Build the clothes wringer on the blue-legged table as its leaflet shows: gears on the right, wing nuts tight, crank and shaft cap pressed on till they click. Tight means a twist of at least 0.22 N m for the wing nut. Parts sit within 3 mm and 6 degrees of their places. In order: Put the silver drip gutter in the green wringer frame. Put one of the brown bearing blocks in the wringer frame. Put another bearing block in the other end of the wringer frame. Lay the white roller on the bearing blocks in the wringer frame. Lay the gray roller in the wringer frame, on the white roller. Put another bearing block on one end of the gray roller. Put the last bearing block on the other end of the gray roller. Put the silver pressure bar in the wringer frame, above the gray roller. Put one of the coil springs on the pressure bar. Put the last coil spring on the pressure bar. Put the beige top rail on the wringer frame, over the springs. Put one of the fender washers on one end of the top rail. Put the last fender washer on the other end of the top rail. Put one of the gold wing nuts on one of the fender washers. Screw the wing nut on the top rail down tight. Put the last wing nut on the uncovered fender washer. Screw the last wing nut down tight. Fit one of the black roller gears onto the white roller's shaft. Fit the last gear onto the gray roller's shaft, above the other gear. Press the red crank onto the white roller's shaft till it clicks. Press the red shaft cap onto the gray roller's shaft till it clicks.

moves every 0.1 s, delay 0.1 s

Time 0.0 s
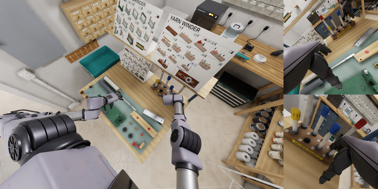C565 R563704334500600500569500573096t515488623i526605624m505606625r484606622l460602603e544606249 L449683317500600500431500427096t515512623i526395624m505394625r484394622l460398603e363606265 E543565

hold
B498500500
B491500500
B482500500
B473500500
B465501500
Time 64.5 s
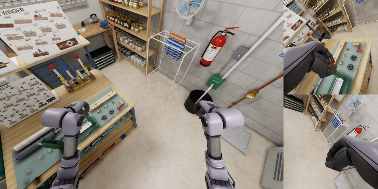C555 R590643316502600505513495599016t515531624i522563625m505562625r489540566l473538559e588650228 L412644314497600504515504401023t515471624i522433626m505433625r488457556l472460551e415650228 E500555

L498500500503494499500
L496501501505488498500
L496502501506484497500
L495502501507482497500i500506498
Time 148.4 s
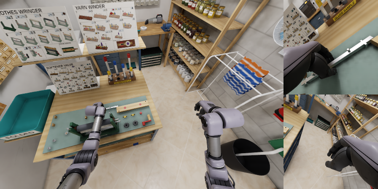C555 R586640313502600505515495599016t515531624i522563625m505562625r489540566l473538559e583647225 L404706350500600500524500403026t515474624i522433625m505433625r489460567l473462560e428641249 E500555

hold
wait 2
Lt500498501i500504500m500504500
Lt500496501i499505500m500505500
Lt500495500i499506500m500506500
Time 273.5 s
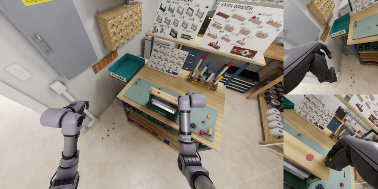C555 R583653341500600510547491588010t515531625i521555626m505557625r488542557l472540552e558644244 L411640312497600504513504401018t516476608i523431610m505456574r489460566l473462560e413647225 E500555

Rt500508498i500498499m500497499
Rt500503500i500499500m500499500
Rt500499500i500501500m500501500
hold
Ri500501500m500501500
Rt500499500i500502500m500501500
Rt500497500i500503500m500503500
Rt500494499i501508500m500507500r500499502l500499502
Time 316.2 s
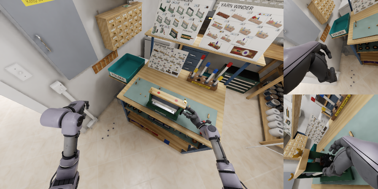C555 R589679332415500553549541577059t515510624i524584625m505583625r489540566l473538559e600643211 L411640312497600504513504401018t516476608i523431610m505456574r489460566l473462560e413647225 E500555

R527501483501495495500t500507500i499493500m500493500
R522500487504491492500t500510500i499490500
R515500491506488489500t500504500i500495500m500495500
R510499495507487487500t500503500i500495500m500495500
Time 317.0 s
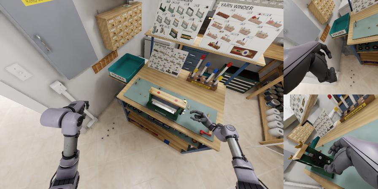C555 R602681322406519529532518593037t515521624i523572625m505573625r489540566l473538559e611634216 L411640312497600504513504401018t516476608i523431610m505456574r489460566l473462560e413647225 E500555

R509502495506486488500t501508499i500496500m500496499r500500499l500500499
R508502495506486487500t500501500i500501500m500499500r500501500l500500501
R507502495506485487500i500502500l500500501
R507502495506486487500m500502501r500500501
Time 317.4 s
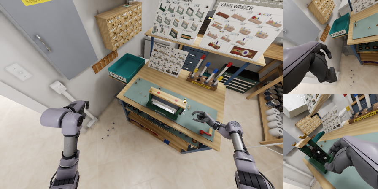C555 R606682319407534512515505599032t515524624i523571625m505571625r489540566l473538559e611631225 L411640312497600504513504401018t516476608i523431610m505456574r489460566l473462560e413647225 E500555

R507501495506486487500
R506501494506486487500
R506501495506485487500
R505501495506486487500
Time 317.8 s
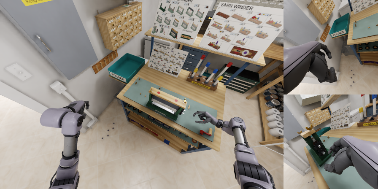C555 R609683316414550498494495600036t515522624i523573625m505572625r489540566l473538560e611627234 L411640312497600504513504401018t516476608i523431610m505456574r489460566l473462560e413647225 E500555

R505500495506486487500
R506501493506486487500
R507500494507486488500
R508501493507485488500
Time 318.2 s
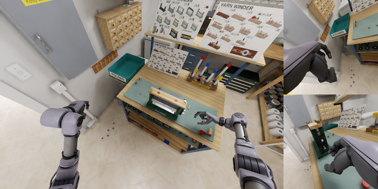C555 R612684313426566487473489596036t515522624i523573625m505572625r489540566l473538560e611623240 L411640312497600504513504401018t516476608i523431610m505456574r489460566l473462560e413647225 E500555

R509502492506485487500
R509502493506486487500
R510503491506486488500
R511504491507486488500
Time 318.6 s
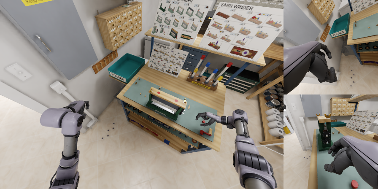C555 R616686310443580480452487587036t515522624i523573625m505572626r489540566l473538560e610620243 L411640312497600504513504401018t516476608i523431610m505456574r489460566l473462560e413647225 E500555

R511505491507486488500
R512506489506486487500
R513506489506485487500
R513506489506485487500
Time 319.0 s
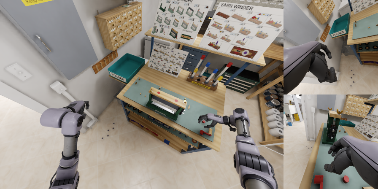C555 R622688305462590479433490574036t515522624i523573625m505572625r489540566l473538560e611620242 L411640312497600504513504401018t516476608i523431610m505456574r489460566l473462560e413647225 E500555

R512506489506486488500
R512507487505486488500
R511506488505486490500
R508504492504489492500
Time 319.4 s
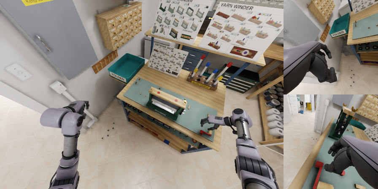C555 R628691301483597481418497558036t515522624i523573625m505572626r489540566l473538560e612623238 L411640312497600504513504401018t516476608i523431610m505456574r489460566l473462560e413647225 E500555

hold
hold
R500500500
hold
R496504497
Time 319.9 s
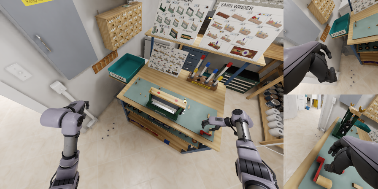C555 R630692299489598482414500552036t515522624i523573625m505572625r489540566l473538560e612624236 L411640312497600504513504401018t516476608i523431610m505456574r489460566l473462560e413647225 E500555

R491512492
R487519488
R488523488500499500500
R492523493
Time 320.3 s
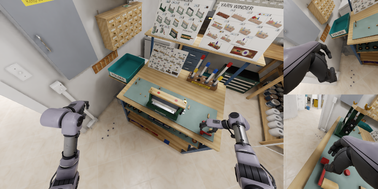C555 R626697296489598482414500551036t515522624i523573625m505572625r489540566l473538560e612627232 L411640312497600504513504401018t516476608i523431610m505456574r489460566l473462560e413647225 E500555

R497522497500500500500
R499516500
hold
hold
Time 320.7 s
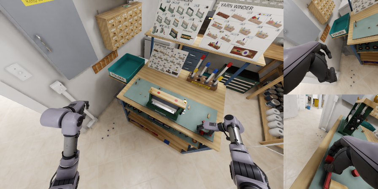C555 R625705294489598482414500551036t515522624i523573625m505572625r489540566l473538560e609629234 L411640312497600504513504401018t516476608i523431610m505456574r489460566l473462560e413647225 E500555

hold
hold
R500500500t500503500i500497500m500496500
Rt500505500i500496500m500495500
Ri500495500m500494500
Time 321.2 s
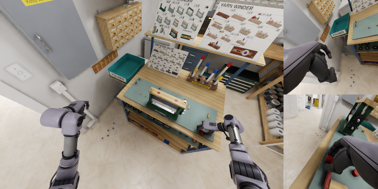C555 R625705295489598482414500551032t515523624i523571625m505570626r489540566l473538560e608629234 L411640312497600504513504401018t516476608i523431610m505456574r489460566l473462560e413647225 E500555

Rt500504500i500495500m500494500
Rt500503500i500495500m500494500
Rt500503500i500495500m500494500
Rt500499500i500495500m500499499
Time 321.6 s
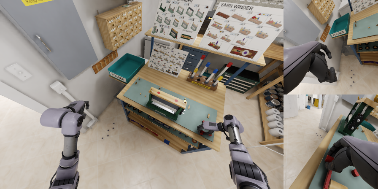C555 R625705295489598482414500551022t515527624i522565625m505564626r489540566l473538560e608629234 L411640312497600504513504401018t516476608i523431610m505456574r489460566l473462560e413647225 E500555

Ri500495500
Rt501509498i500497499m500494498r500500499l500500499
Rt502527491i499490496m500486495r500500497l500500497
Rt504540483i499483493m500480491
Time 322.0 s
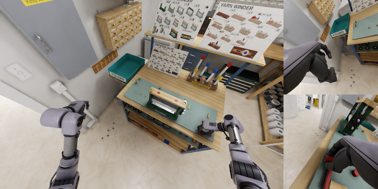C555 R625705295489598482414500551020t515528624i522562625m505562625r489540566l473538559e608629234 L411640312497600504513504401018t516476608i523431610m505456574r489460566l473462560e413647225 E500555

Rt505541480i498481492m500479489r500500497l500500498
R500493500t506541480i498480492m500478489r500500497l500500498
R500479500m500477488r500500497l500500498
R499473502501504500500r500500497l500500498
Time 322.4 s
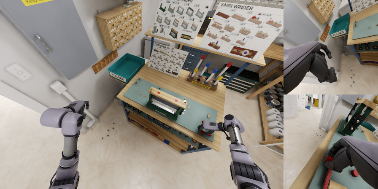C555 R625703295489598482414500551017t515530624i522561625m505562626r489540561l473538556e609629233 L411640312497600504513504401018t516476608i523431610m505456574r489460566l473462560e413647225 E500555

R496477506502511500500r500501497l500500498
R491485509504517502500
R490491511504519502500t506541479r500501498l500501498
R491495511504520502500
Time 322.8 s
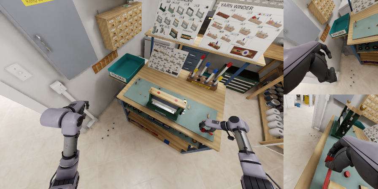C555 R622695298486598488424497565016t515529624i522561625m505561625r488541558l473538554e615629222 L411640312497600504513504401018t516476608i523431610m505456574r489460566l473462560e413647225 E500555

R491497512505520501500
R490497511505520501500r500501499l500501498
R490497511505520501500
R491497511505520501500
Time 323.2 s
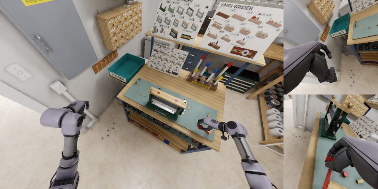C555 R618693303482598498445492583016t515530624i522561625m505561625r488542557l472539551e617630212 L411640312497600504513504401018t516476608i523431610m505456574r489460566l473462560e413647225 E500555

R491498511505519501500
R490498510505519501500
R489497511505519501500
R490497511504520501500
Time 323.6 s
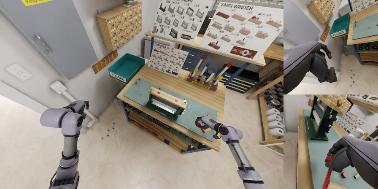C555 R614692308482598509471486595016t515530624i522561625m505561625r488542556l472540551e615632204 L411640312497600504513504401018t516476608i523431610m505456574r489460566l473462560e413647225 E500555

R490497511504520501500
R489497511505519501500
R489497511505519501500
R489498511504520501500
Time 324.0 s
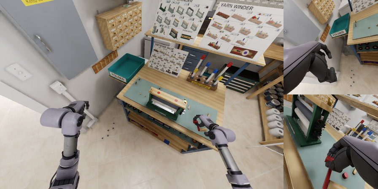C555 R610691313484597520498479598016t515530624i522561625m505561625r488542556l472540551e608639200 L411640312497600504513504401018t516476608i523431610m505456574r489460566l473462560e413647225 E500555

R490498512504520500500
R490498512504519500500
R489498511504519501500
R488498512504520501500
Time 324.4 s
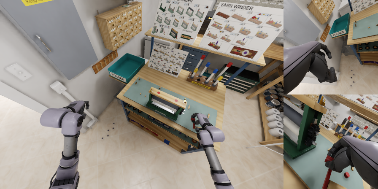C555 R606689318489595530526474593016t515530624i522561625m505561625r488542556l472540551e594647200 L411640312497600504513504401018t516476608i523431610m505456574r489460566l473462560e413647225 E500555

R486498514504519500500
R481498515503515500500
R477499516502509500500
R480500513501504500500
